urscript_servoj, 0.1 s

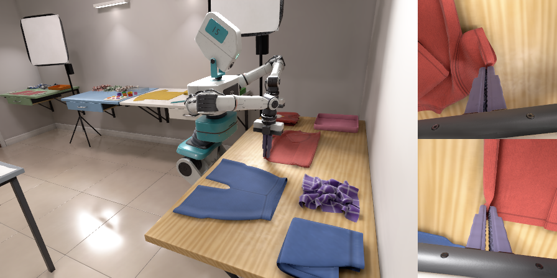R joints 113 49 -114 109 -74 81 -35, 419 -224 810, -6 0 -100, 100 1 -6, 6. L joints 117 31 -107 119 -69 77 -8, 351 93 840, -2 0 -100, -100 0 2, 2. Torso joints 213. Base. Camera 755 -1311 1369, -47 79 -38, 87 48 -8
servoj([1.9807, 0.8468, -1.9849, 1.9090, -1.2964, 1.4213, -0.6062]) # right
rq_move(244) # right
servoj([2.0474, 0.5347, -1.8684, 2.0713, -1.2069, 1.3470, -0.1441]) # left
rq_move(250) # left
set_torso([0.213])
set_base([0.000, 0.000, 0.0000])

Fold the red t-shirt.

servoj([1.9799, 0.8185, -1.9735, 1.8494, -1.2565, 1.4600, -0.6396]) # right
rq_move(241) # right
servoj([2.0610, 0.5299, -1.8379, 1.9933, -1.1543, 1.4050, -0.2081]) # left
rq_move(255) # left
set_base([0.000, 0.000, 0.0004])
